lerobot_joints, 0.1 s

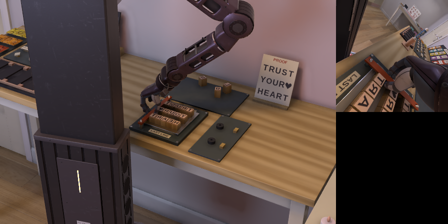R joints 22 57 -105 109 -15 -19 35, 156 -134 859, 4 -5 -100, 20 98 -4, 14, tips 13 25 105, 20 52 105, 5 51 105, -8 36 47, -18 35 43. Torso joints 898. Base. Camera -1359 -616 1858, 81 23 -53, 27 -96 -1
{"j1.pos": 22.5, "j2.pos": 56.9, "j3.pos": -104.9, "j4.pos": 109.0, "j5.pos": -15.3, "j6.pos": -18.7, "j7.pos": 34.5, "grip.pos": 17, "thumb_x.pos": 13.2, "thumb_y.pos": 24.9, "thumb_z.pos": 105.1, "index_x.pos": 20.2, "index_y.pos": 51.7, "index_z.pos": 105.0, "middle_x.pos": 4.9, "middle_y.pos": 50.7, "middle_z.pos": 105.5, "ring_x.pos": -8.2, "ring_y.pos": 36.3, "ring_z.pos": 46.9, "little_x.pos": -18.5, "little_y.pos": 35.2, "little_z.pos": 43.1, "t1.pos": 898.1, "forward.pos": 0.0, "left.pos": 0.0, "turn_left.pos": 0.0}

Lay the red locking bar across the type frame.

{"j1.pos": 22.4, "j2.pos": 56.9, "j3.pos": -104.9, "j4.pos": 109.0, "j5.pos": -15.3, "j6.pos": -18.7, "j7.pos": 34.5, "grip.pos": 29, "thumb_x.pos": 13.2, "thumb_y.pos": 19.9, "thumb_z.pos": 104.1, "index_x.pos": 20.2, "index_y.pos": 57.7, "index_z.pos": 105.0, "middle_x.pos": 4.9, "middle_y.pos": 57.7, "middle_z.pos": 104.5, "ring_x.pos": -8.2, "ring_y.pos": 34.4, "ring_z.pos": 48.9, "little_x.pos": -17.5, "little_y.pos": 33.2, "little_z.pos": 45.1, "t1.pos": 898.2, "forward.pos": -0.1, "left.pos": 0.0, "turn_left.pos": 0.0}
